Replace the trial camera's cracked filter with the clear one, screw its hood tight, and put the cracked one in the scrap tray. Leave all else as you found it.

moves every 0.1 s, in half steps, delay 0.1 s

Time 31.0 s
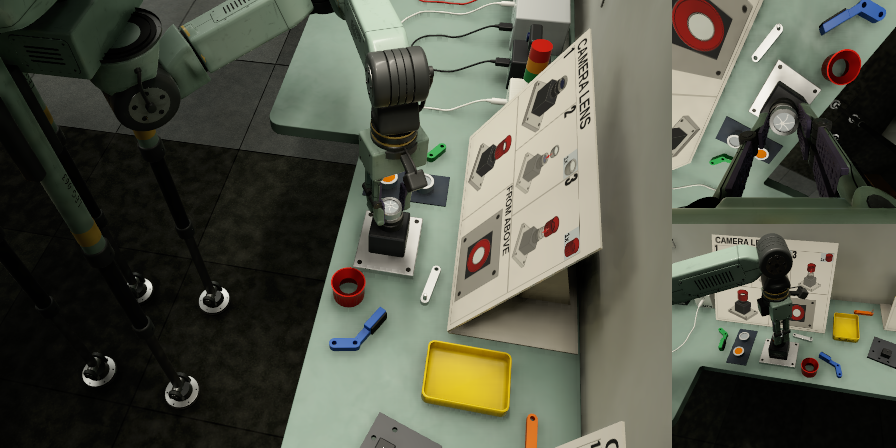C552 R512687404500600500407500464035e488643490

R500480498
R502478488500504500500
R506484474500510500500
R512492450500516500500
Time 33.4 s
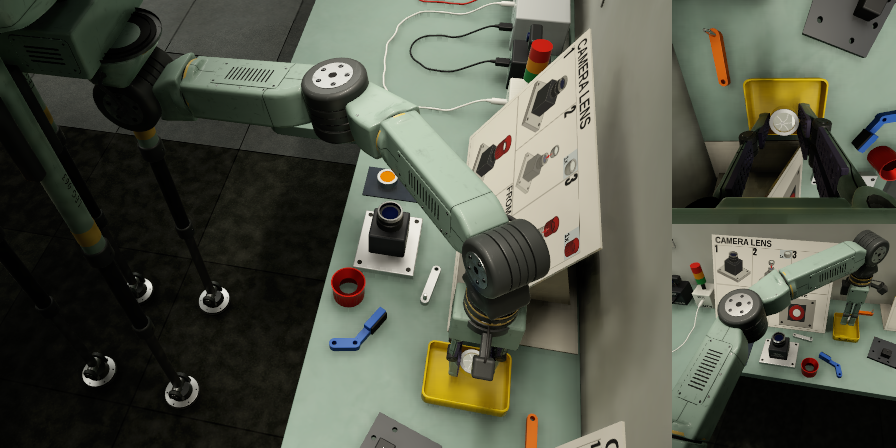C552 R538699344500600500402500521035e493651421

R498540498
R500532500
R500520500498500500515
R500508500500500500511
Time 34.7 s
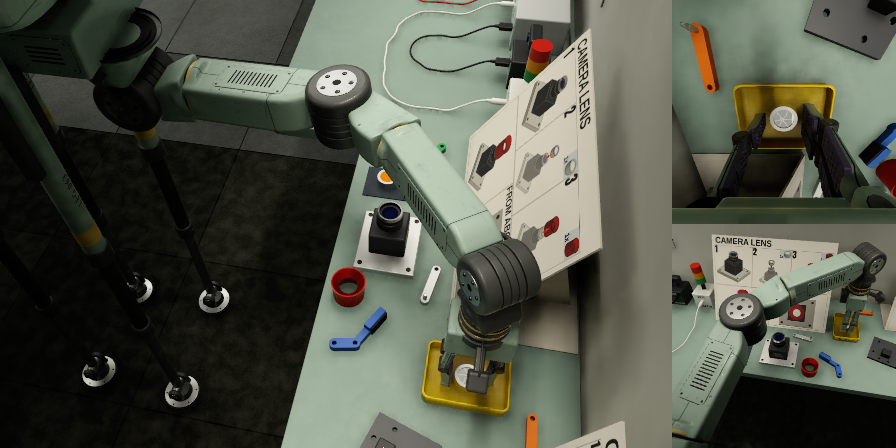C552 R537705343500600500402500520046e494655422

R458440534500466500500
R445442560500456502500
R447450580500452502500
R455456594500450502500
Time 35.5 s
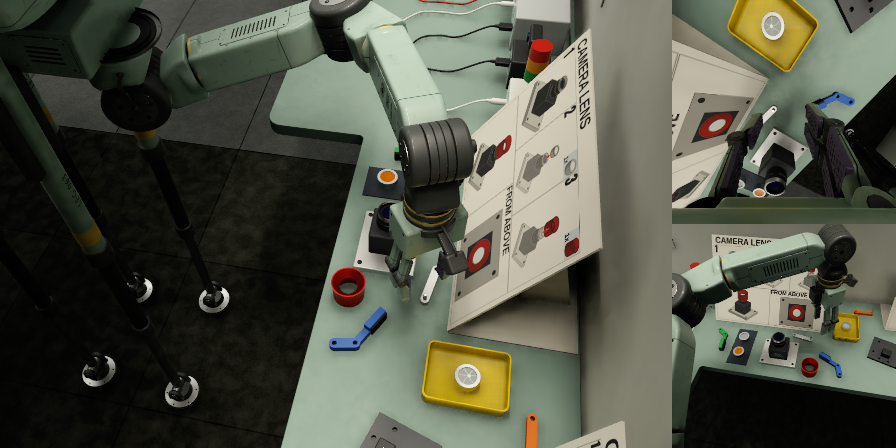C552 R521685376501600499411501454054e496642462

R499484612500450502500
R503490614500450502500
R509498614502450502500
R515506614502450502500
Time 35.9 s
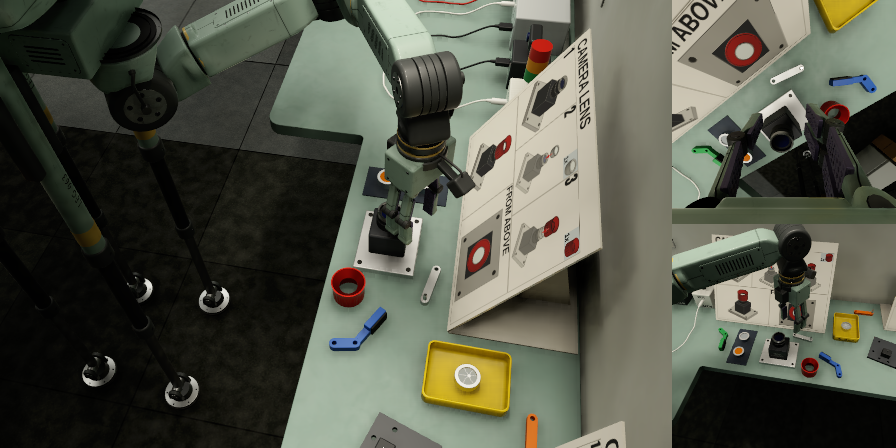C552 R521683400501600499434500425054e489639484

R517514610500452502500
R521524608500452502500
R523536600502452502500
R523548592502452502500
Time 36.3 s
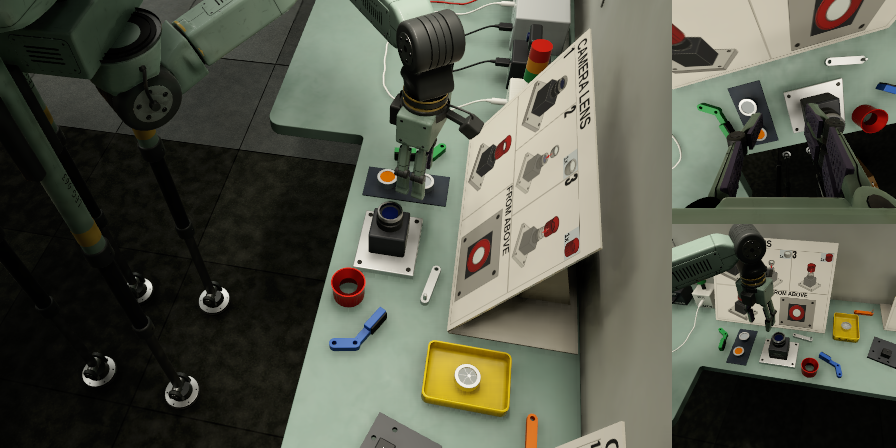C552 R524686420500600499460499408054e483640498

R521558576502450502500
R518556552500452500500e484524532
R510546530500460500500e490522522
R504532514500470500500
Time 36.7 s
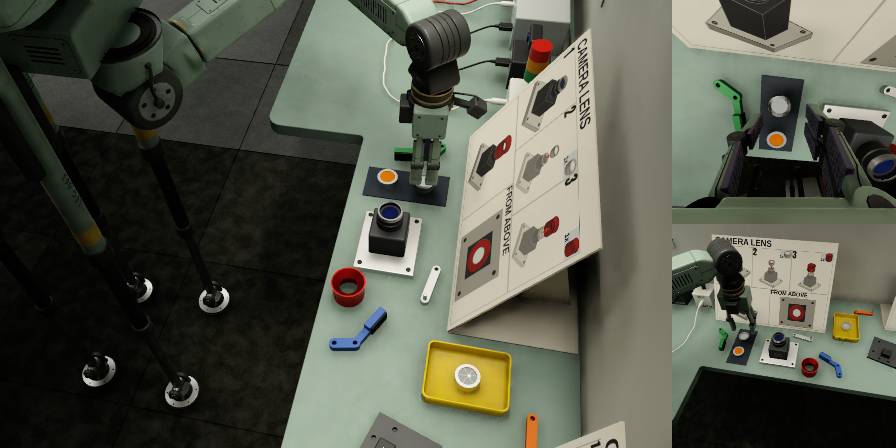C552 R528698435500600499494499400054e477644508

R502516504502484500500
hold
hold
hold
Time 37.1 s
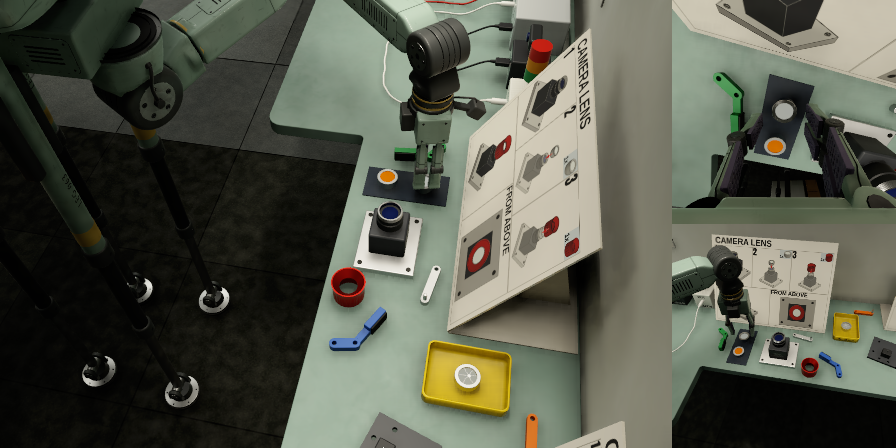C552 R528701436499600500504500400054e476646509

R500512500
R502524498
R502532500
R500530500500500500492
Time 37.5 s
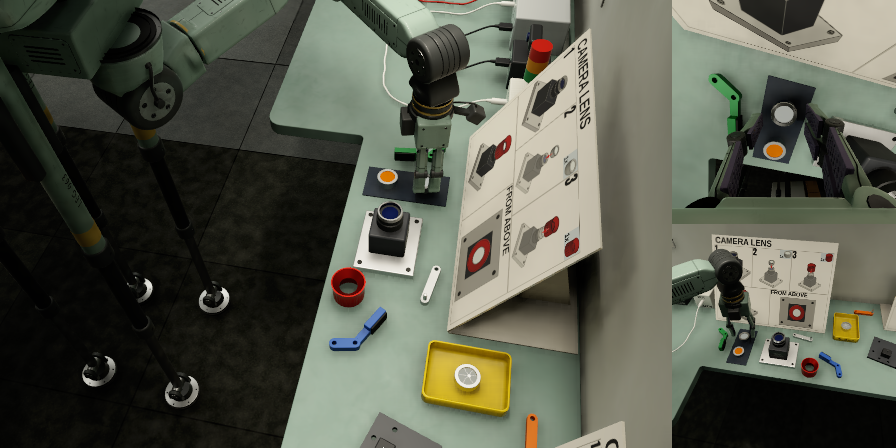C552 R529704435500600500504500400054e476647509

R500524500
R500516500500500498470
hold
R500502500500498500500
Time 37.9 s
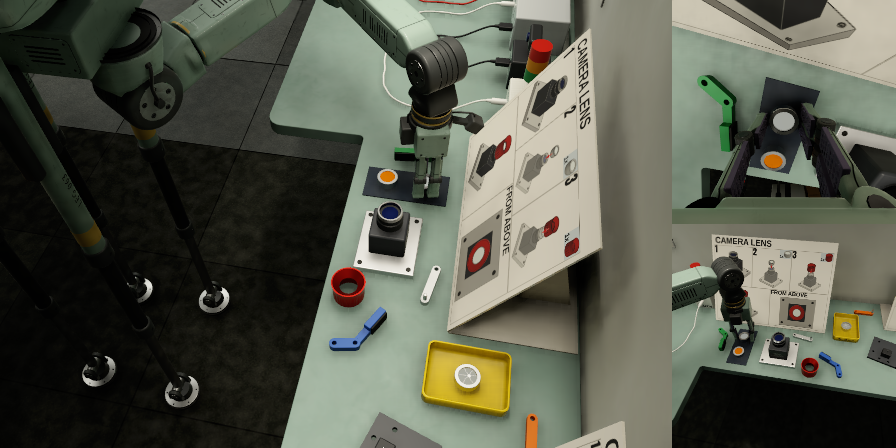C552 R529709436500600500504500400036e477649510

hold
hold
hold
R500490500
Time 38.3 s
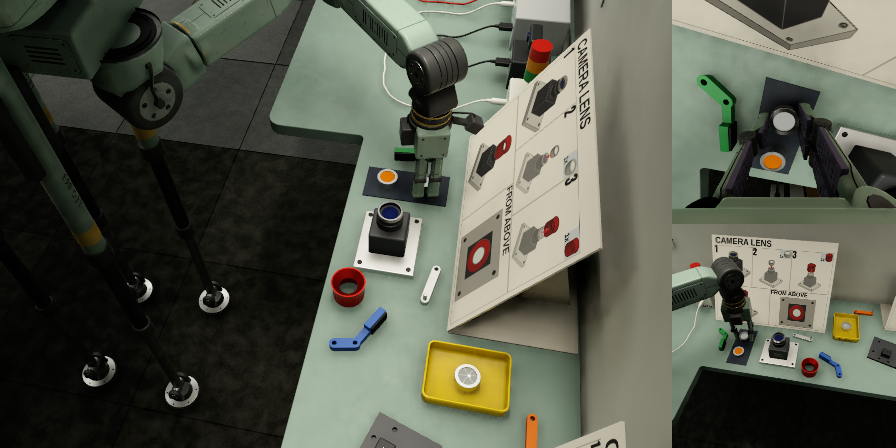C552 R529709435500600500505500400035e477649509

R500476500
R498456498
R496438492
R488424478
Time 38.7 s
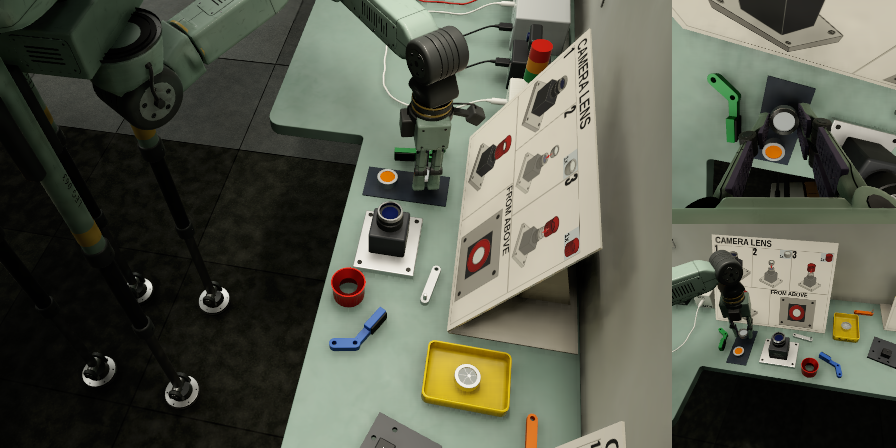C552 R528702435500600500505500400035e476647509

R478418462500498500500
R468426444
R461442430500498500500
R457462420500498502500
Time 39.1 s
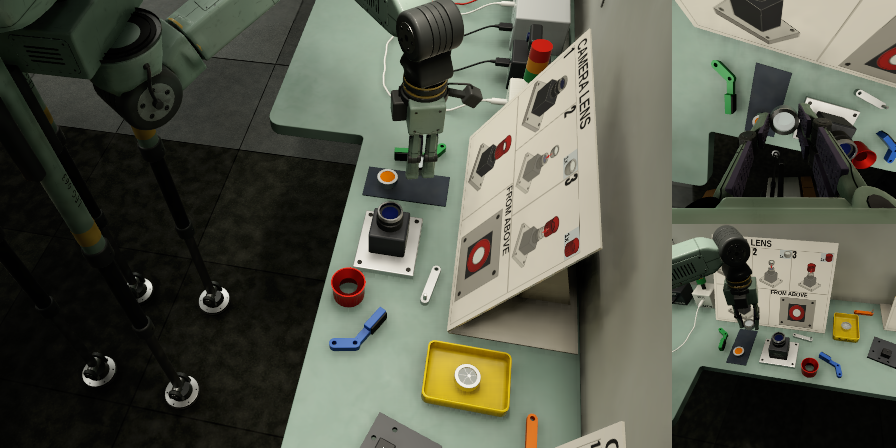C552 R523686426501600500506500400035e477638504

R453478414500498502500
R457492422
R467498440498498500500e518494462
R476502460498498500500e514502476
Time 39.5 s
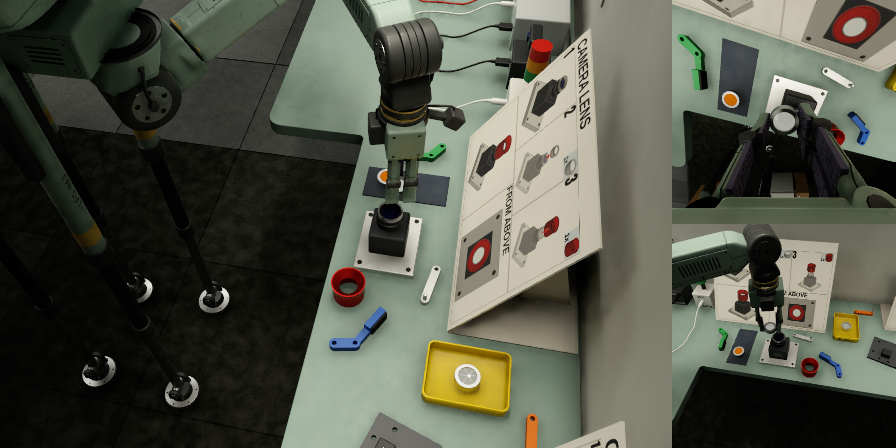C552 R514682409500600501507501400035e482632493

R486504476
R494504488500498500500
hold
hold
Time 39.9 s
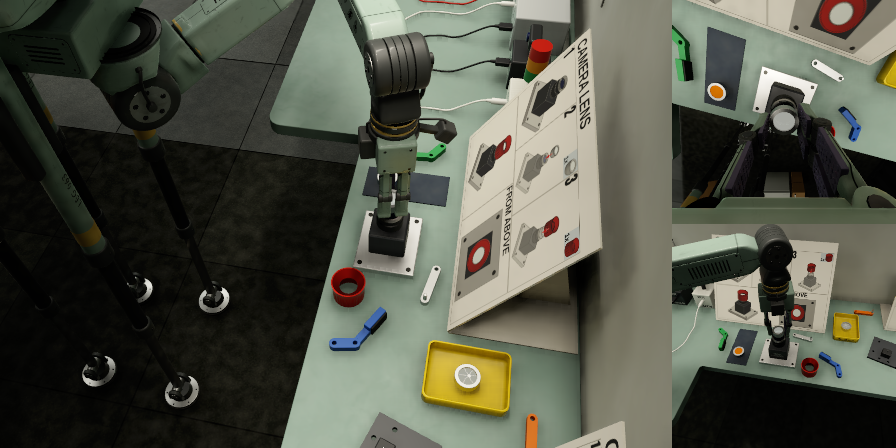C552 R512683404500600500509500400035e484632489

hold
R500508500
R500516500
R500520502
R500518502
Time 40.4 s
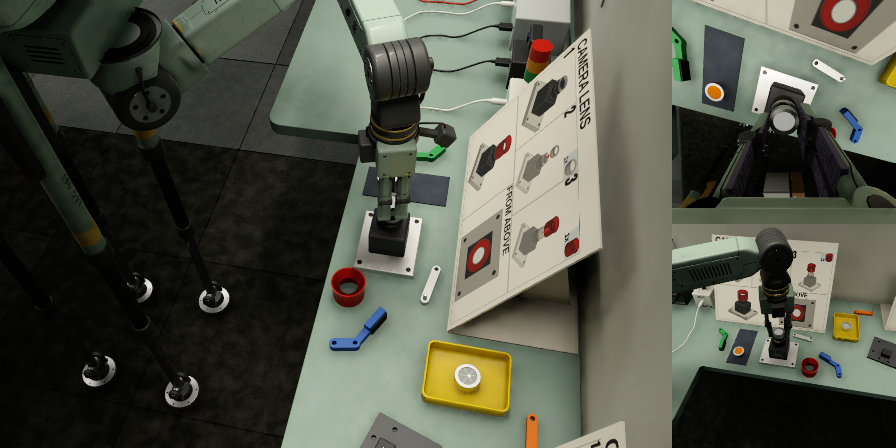C552 R512685404500600500509500400035e484633490

R500514500
R500508500
R500504500
hold
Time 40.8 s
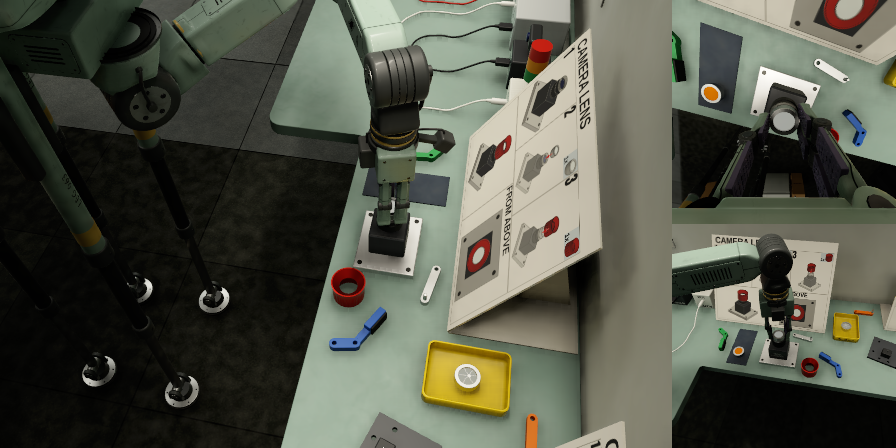C552 R512688404500600500509500400035e484634490

hold
R500502500500500500515
hold
hold
hold
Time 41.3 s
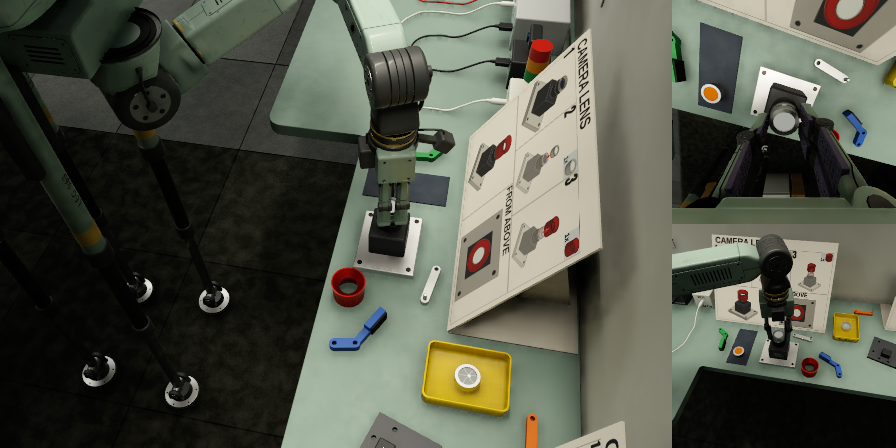C552 R512688404500600500509500400042e484634490

hold
hold
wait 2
R500486500
R498474498
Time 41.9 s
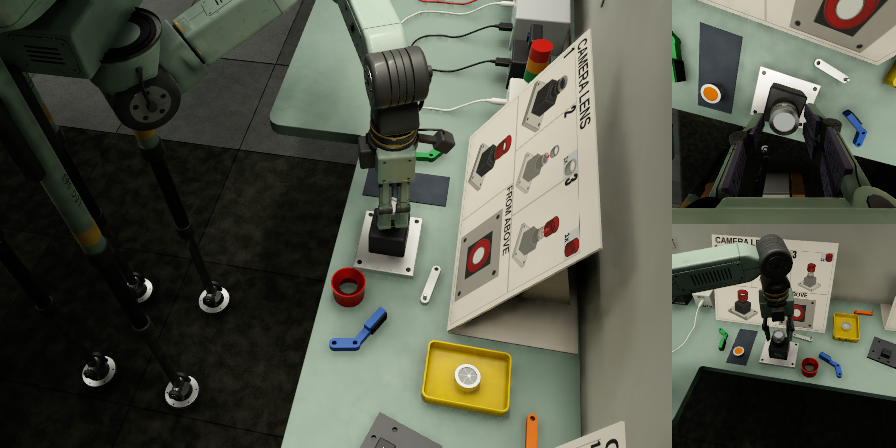C552 R512688404500600500509500400050e484634490

R492468490
R484470478500498500520
R466480454e516502464
R451496432500498500500e530518448
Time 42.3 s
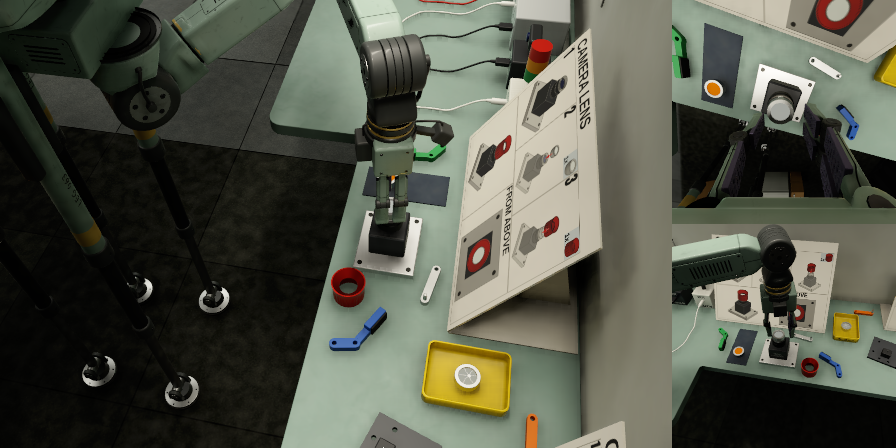C552 R510682402500600500510500400051e484631488

R443524422500498500500e533520436
R445548428500496500500
R456566444
R472568460
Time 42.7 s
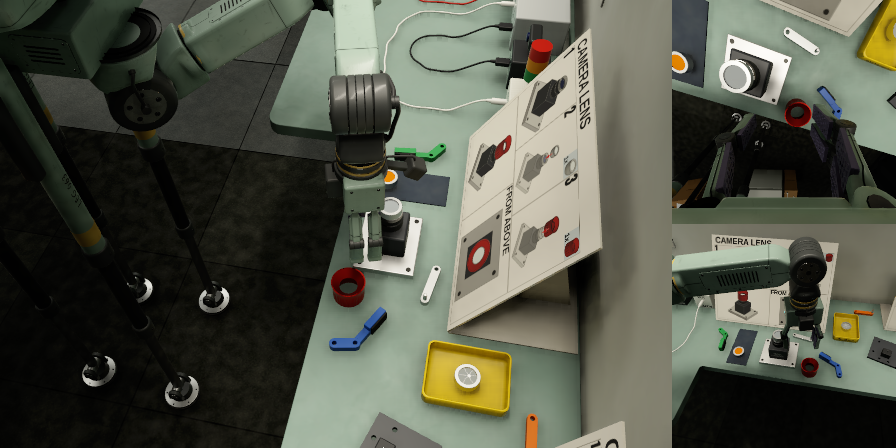C552 R498688385501600500512500401070e491635474

R484554478498498502500
R492536490
R496514498
R498504500
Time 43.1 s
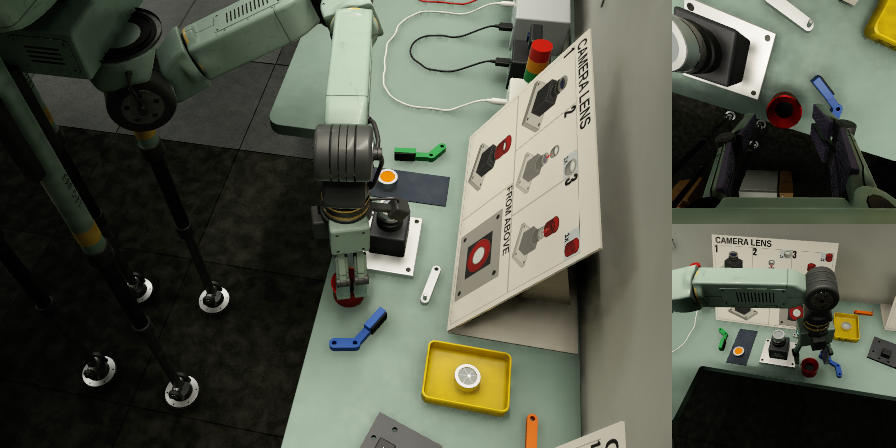C552 R495698381500600500513500401070e493638472

hold
hold
hold
R500512500
R500524500
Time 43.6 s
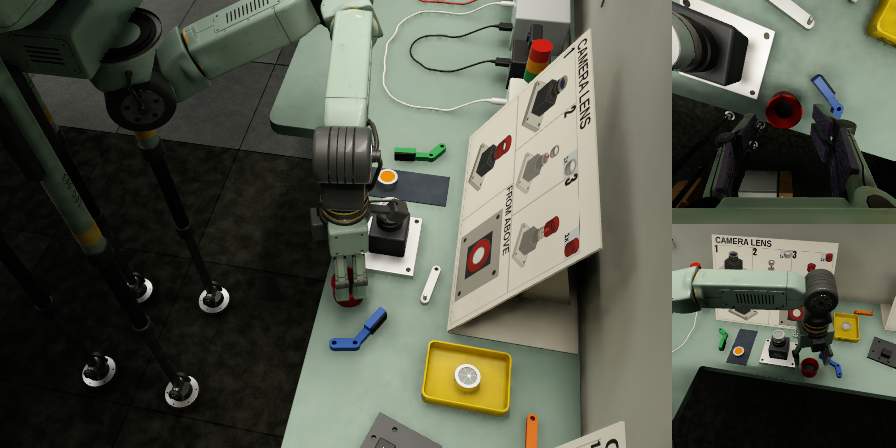C552 R495698381500600499513499401070e493638472

R500534500
R500540500
R500538500
R500530500500500500492
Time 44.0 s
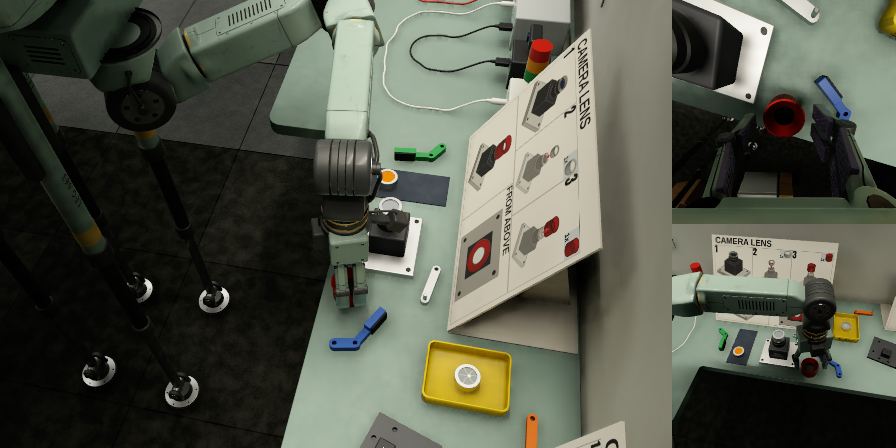C552 R495706381500600500513500401070e494642472

R500520500
R500512500500500500470
hold
R500502500
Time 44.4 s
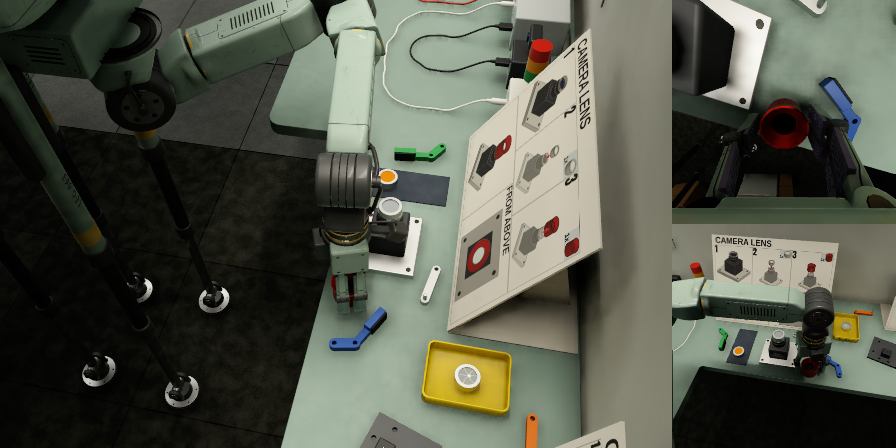C552 R495710381500600500513500401052e494643471

R500500500500498500500
hold
hold
R500490500
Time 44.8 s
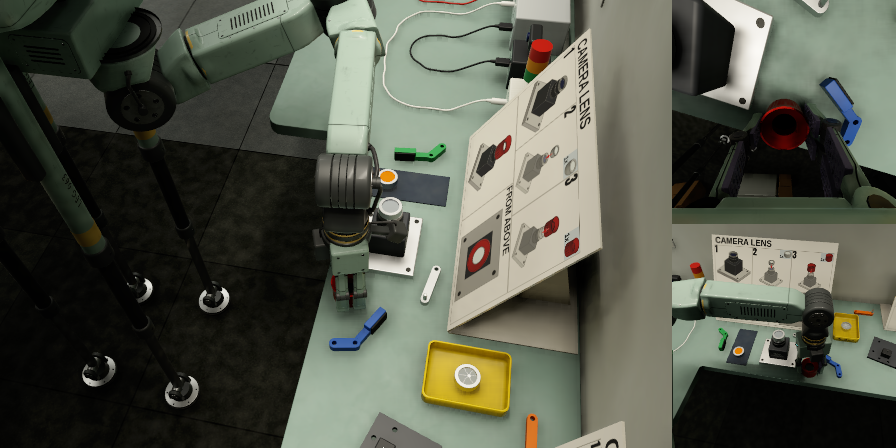C552 R495710381500600500514500401050e494643471

R500476500
R502456500500492500500
R502438502500482500500
R506420510500462500500e484460508
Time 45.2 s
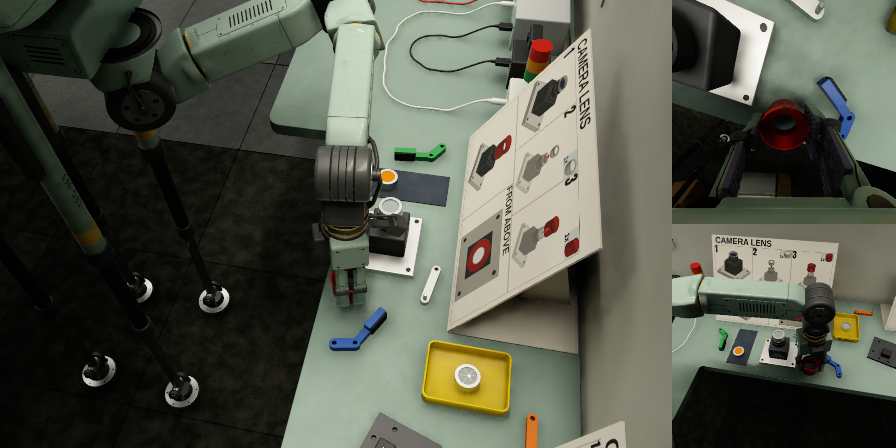C552 R495705381500600499516500401050e494640472

R514406518500444500500e488476512
R524406530502434500500e486478522
R534416544502430502500
R545438560500428502500e470466548
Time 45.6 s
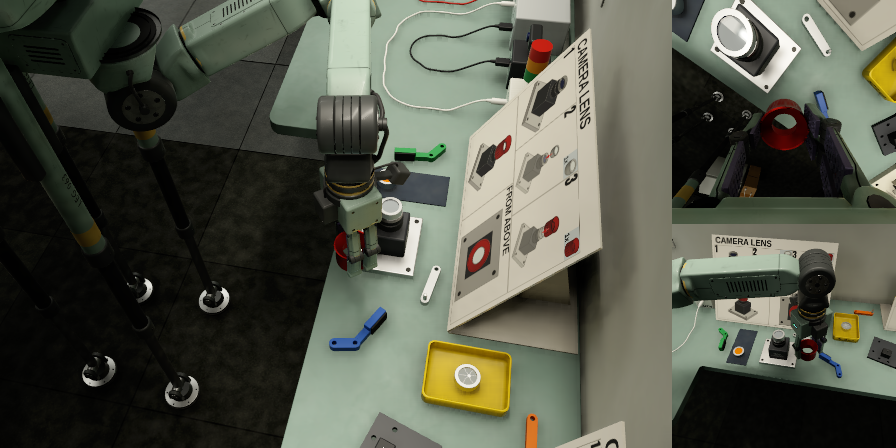C552 R499684386500600499556499417050e489631477

R553460570500426500500e482498552
R551484566502428500500e488510546
R544502556502430500500e484500538
R528510538502442500500
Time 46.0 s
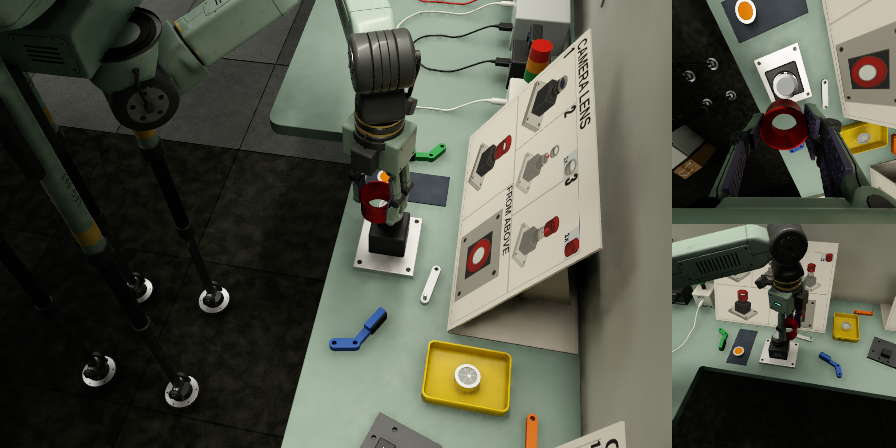C552 R509676400500600499591500458050e485631487

R516512522500454500500
R506508508500476500500
hold
hold
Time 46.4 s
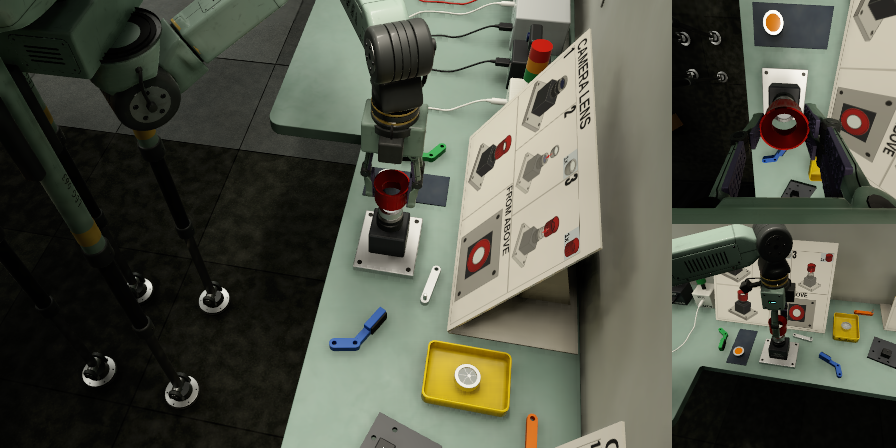C552 R512678404500600500599500484050e483630489

R500512500500512500500
R500524500500524500500
R500530500500530500500
R500532500500530500500
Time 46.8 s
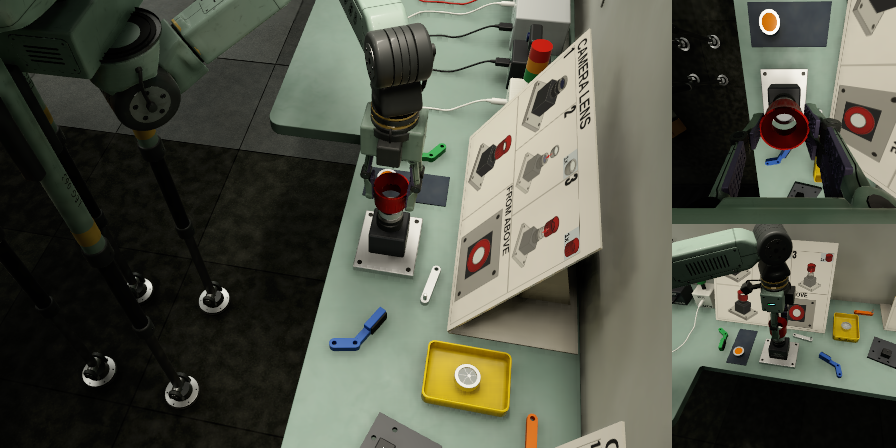C552 R512681404500600500597500476050e484632489

R498528500500530500500
R500522500500530498500
R500514500500530498500
R500508500500534500500
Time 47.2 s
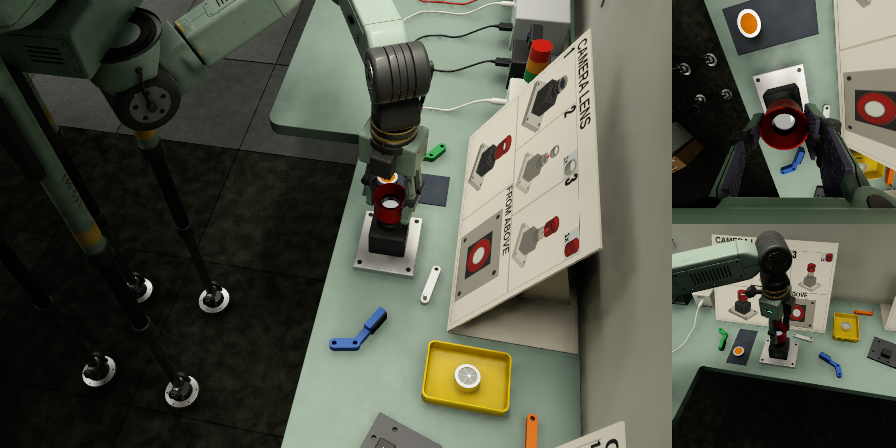C552 R512687404500600500589500455050e485636490

R500504500500562500500
R500502500500592500500e514536498
R500502500500608500500
R500502500500608500500
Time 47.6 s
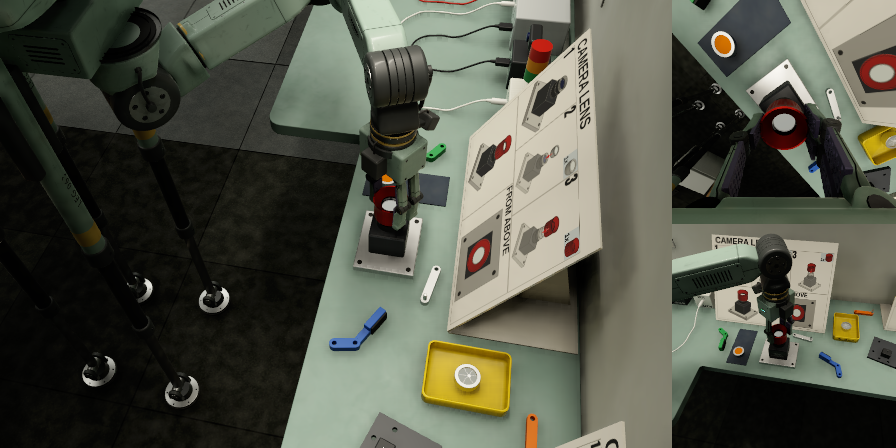C552 R512688404500600500552500415050e488643490

R500502500500610500500e500504502
R500502500500610500500
R500502500500612500500e500498498
R500502500500610500500e498496502
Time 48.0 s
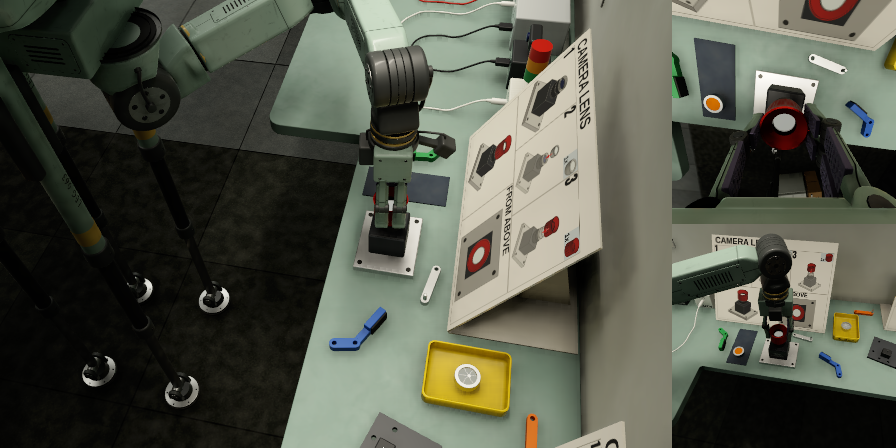C552 R512688404500600500485500401050e488644490

R500502500500612500500
R500502498500610500500e500500500
R500502498500610500500e500496498
R500502498500612500500e500502502
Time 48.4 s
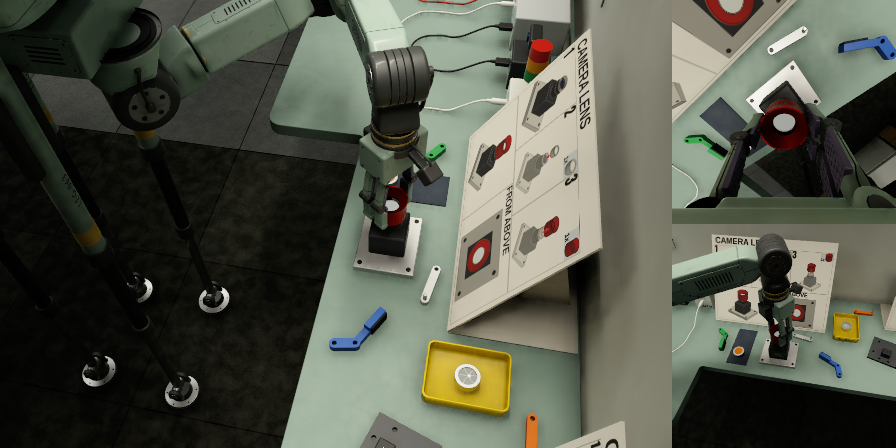C552 R512688404500600500418500443050e488644490

R500502500498612500500e498496502
R500502498498610500500
R500502498500610500500e500502502
R500502498500610498500e498496500
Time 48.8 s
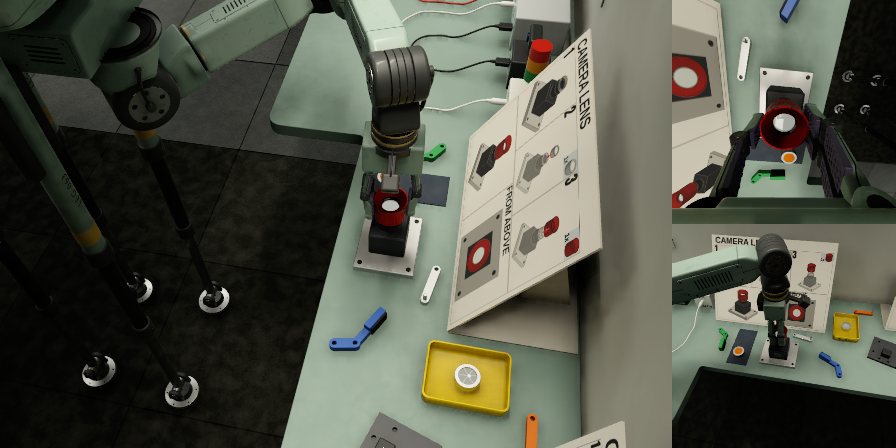C552 R512688404500600500405500531050e488644490

R498502500500612498500
R498502500500612500500e498498504
R498502500498610500500e498496502
R498502500498610500500e500504502
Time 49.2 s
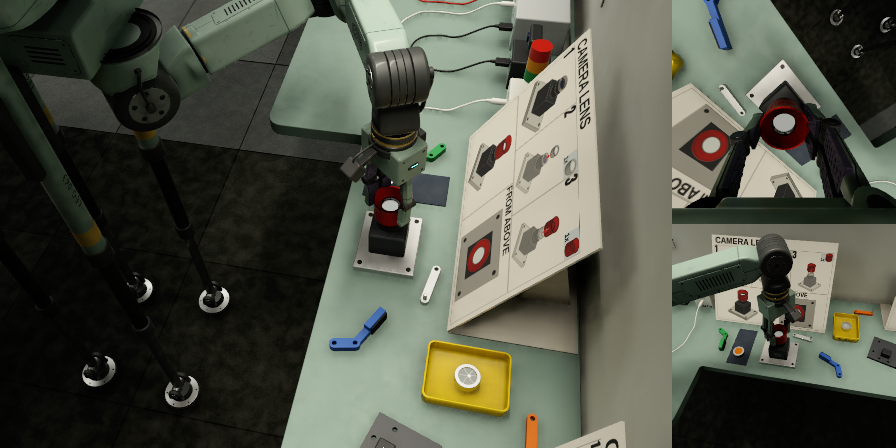C552 R512688404500600500457500590050e488643489

R498502500498612500500e500500500
R498502500498612500500
R498502500498612500500e498500504
R498502500498602500500e496494504
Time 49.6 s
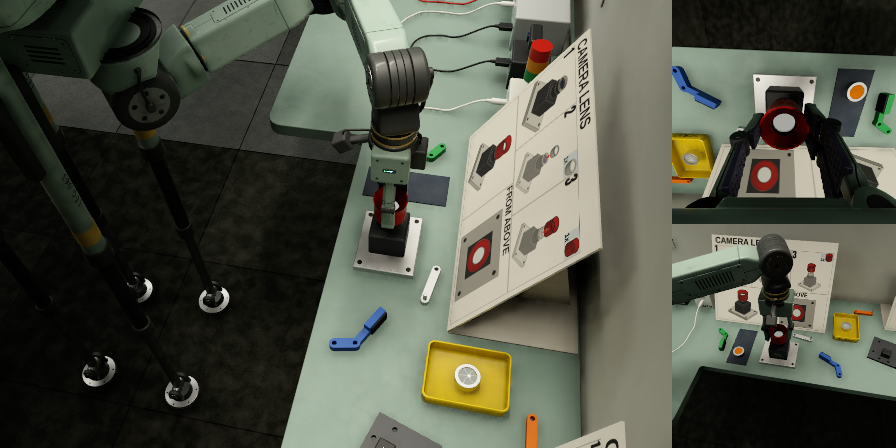C552 R512688404500600500536500593050e488644489

R498502500498566500500
R500502500498526500500
hold
hold
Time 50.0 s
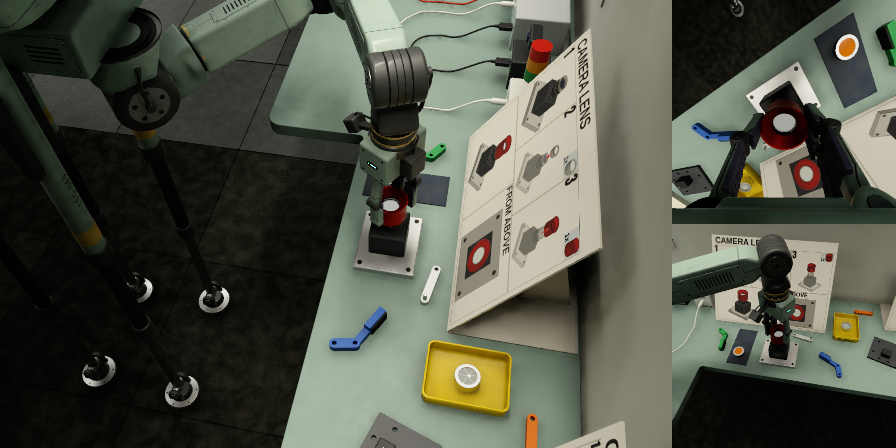C552 R512688404501600500570500572050e488644490

R500502500500500502515
R500502500500492502511
R500502500498452500500
R500500500498410500500
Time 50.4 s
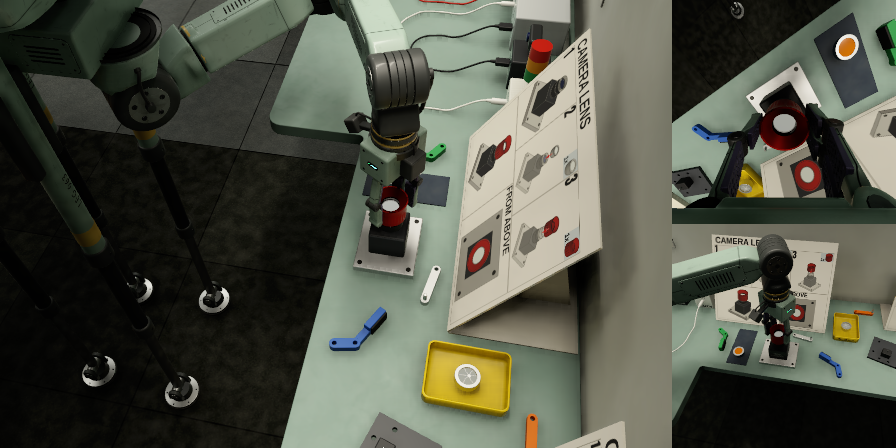C552 R512688404500600500568500573056e488644489

R500498502500392500500
R500498500500386500500e484456500
R500500500500388500500
R500500500500388502500e496490500
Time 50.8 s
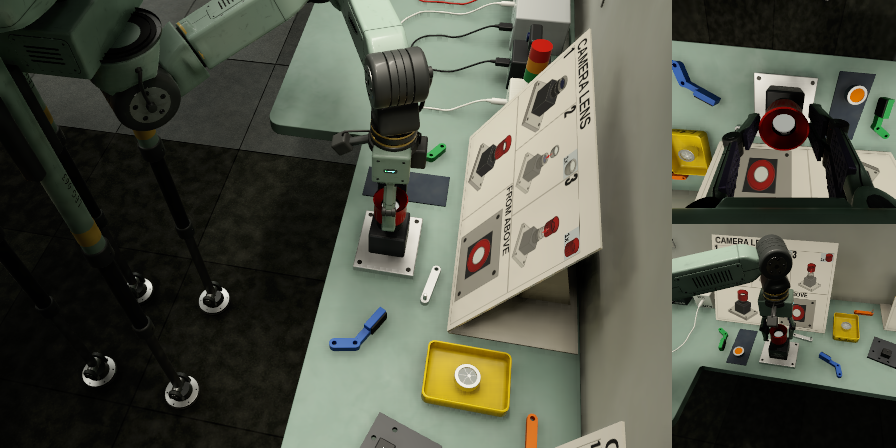C552 R512688404500600500502500600061e486637490

R500500500500384502500
R500500500500386500500e502506500
R500498500500388500500
R500500500500388500500e500502502
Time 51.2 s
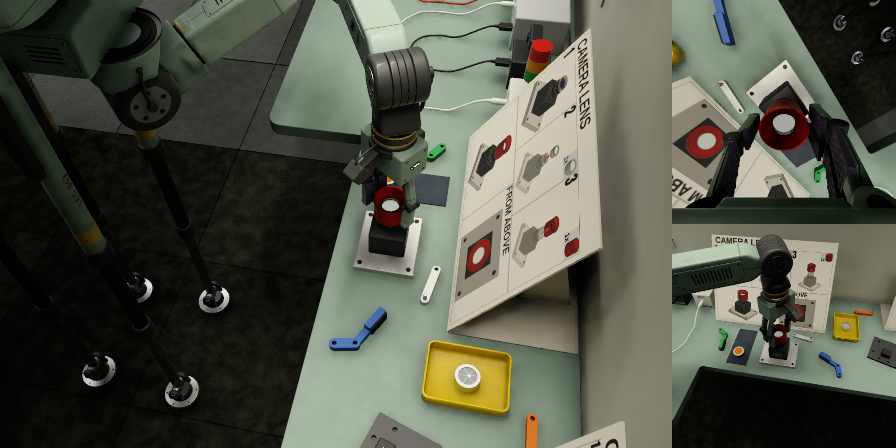C552 R512688404500600500420500561061e485634490

R500500500500388500500e502504500
R500500500500386500500e504510500
R500500500500386500500e500500500
R500500500500386500500e498494500
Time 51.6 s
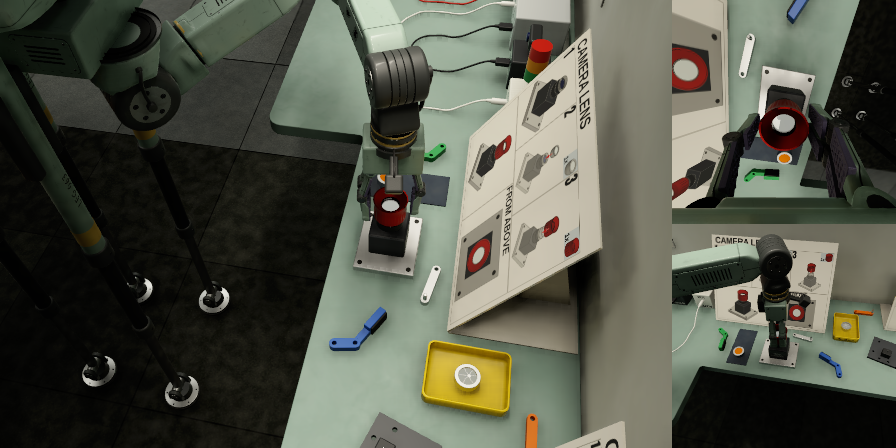C552 R512688404500600500402500482061e485635490

R500500500500386502500e500500500
R500500500500388502500e500502500
R500500500500388500500e502506500
R500500500500386500500
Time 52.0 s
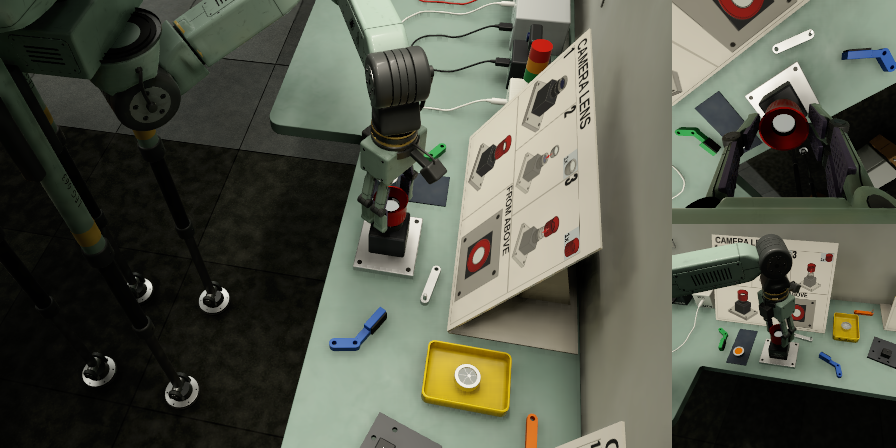C552 R512688404500600500438500421061e485635490

R500500500500386500500e502502500
R500500500500388500500e502504500
R500502500500388502500e504510500
R500500500500386502500e500498496
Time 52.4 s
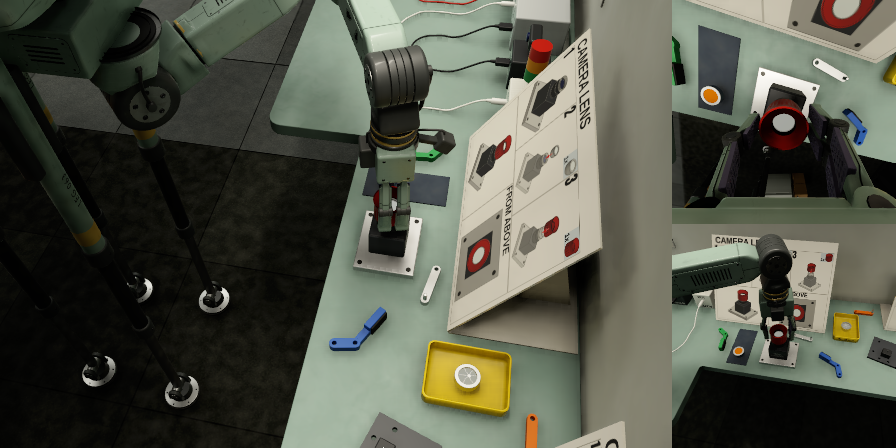C552 R512688404500600500517499401061e485635490

R500500500500386500500e500500498
R500500500502388500500e500498500
R500500500500386502500
R500500500500392502479
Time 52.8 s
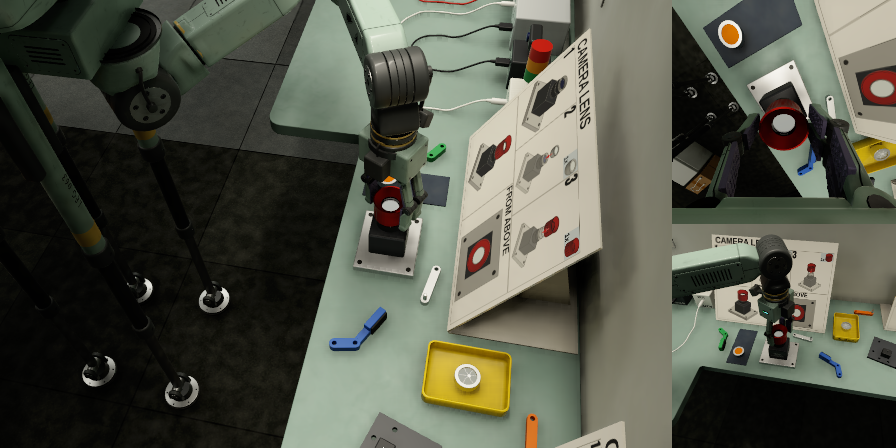C552 R512688404500600500584500446061e485635490

R500498500500432500500
R500498500500482500500
R500500500500542500500e508520502
R500502500500586500500
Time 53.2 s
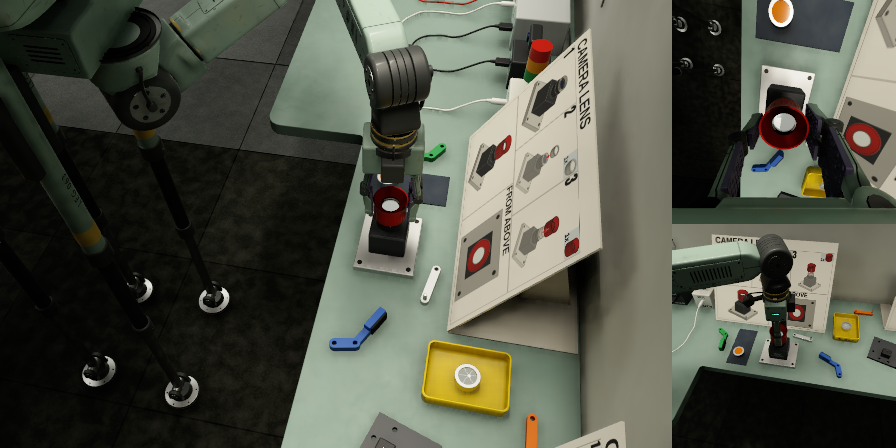C552 R512688404500600500599500490050e483631490

R500502500500608500500
R500502500500610500500
R500502500498612500500e516542500
R500502500498612500500
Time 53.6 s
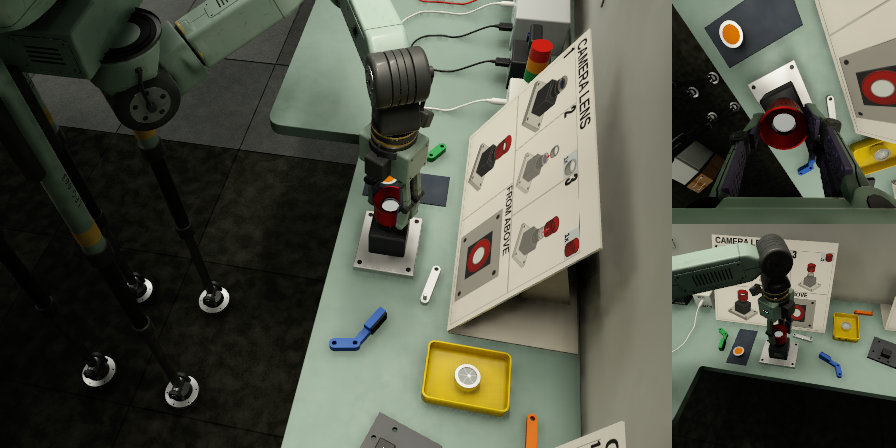C552 R512688404500600500572500430049e486637490

R500502500498612500500
R500502500498610498500e506518498
R500502500498612500500e500506504
R500502500498614500500
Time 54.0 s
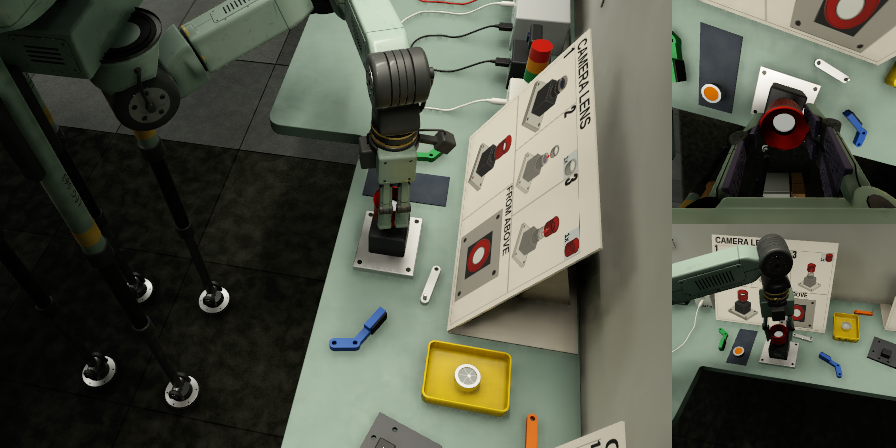C552 R512688404500600501499501400049e488643489

R500502500498614500500e498500504
R500502500498612500500
R500502500498608500500e500506504
R500502500498610500500e498496502
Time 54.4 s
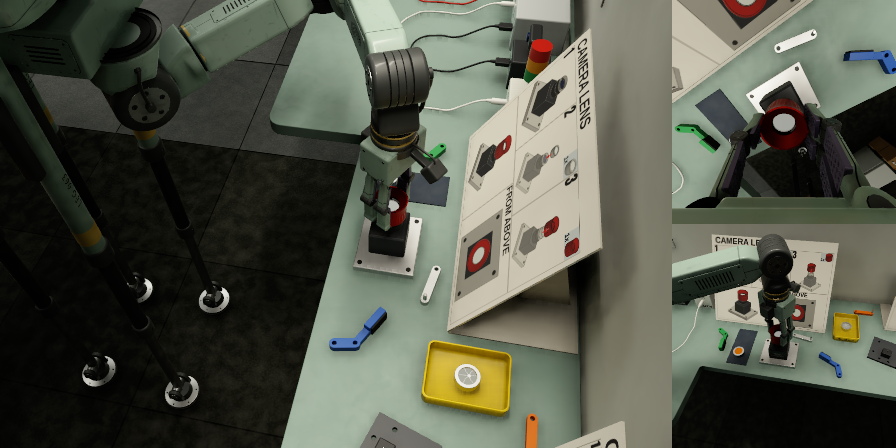C552 R512688404500600501420501441049e488644489

R500502500498612500500
R500502500498612500500e500504502
R500502500498610502500e498496502
R500502500498612500500
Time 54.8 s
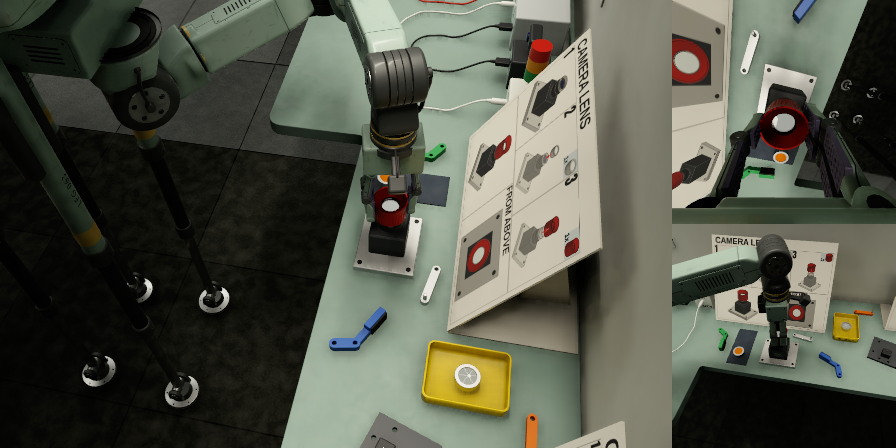C552 R512688404501600500400500507049e488644490

R500502500500612500500e498498502
R500502500500612500500e498498502
R500502500500612500500e502504498
R500502500500610500500e500498500
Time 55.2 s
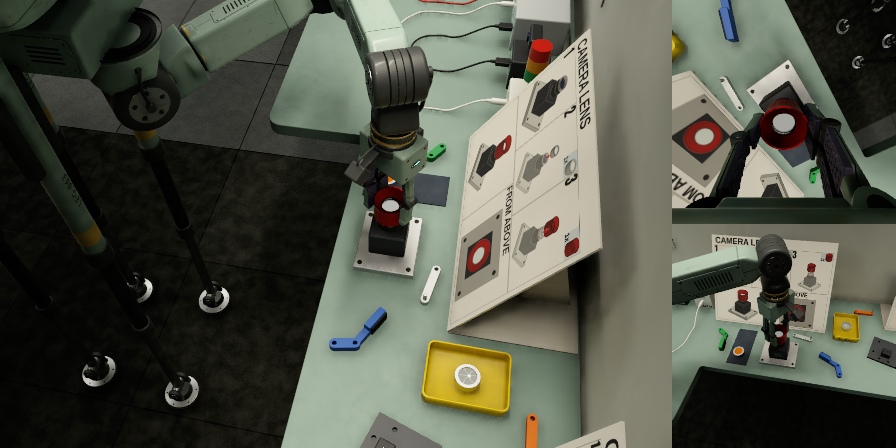C552 R512688404500600500445500584049e488644490

R500502500500610500500
R500502500500604500500e500504502
R500502500500568500500
hold
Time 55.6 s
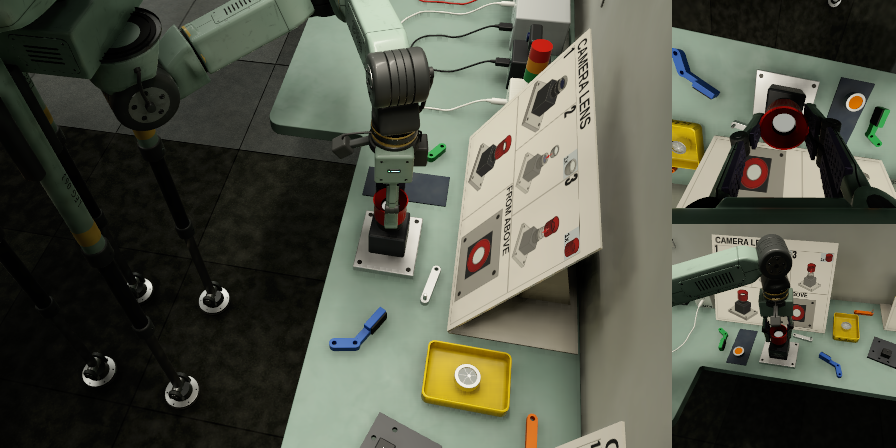C552 R512688404500600500518500598049e488644490

R500502500500504500500
hold
hold
R500502500500498500514
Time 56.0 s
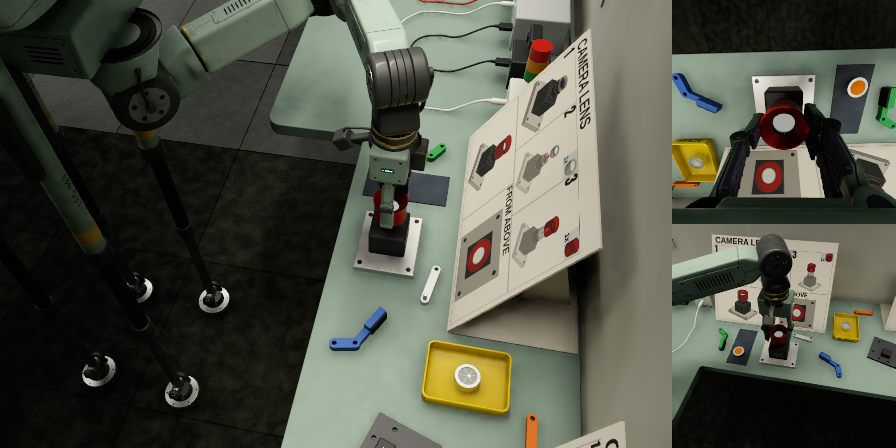C552 R512688404500600500523500597049e488645490

R500502500500490500511
R500500500500452500500
R500498500500412500500
R500498500500394500500
